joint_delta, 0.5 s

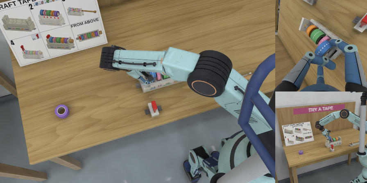R joints -48 50 68 -30 90 -32, 414 311 135, 0 -63 -78, 0 78 -63, 52, tips 0 28 102, 33 16 148, -33 15 148. Torso joints 292. Base. Camera -21 514 1189, 32 -11 -94, -29 -96 1

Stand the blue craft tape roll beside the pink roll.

R502534497496475516484t500500500i488498498m512498498 B500500500
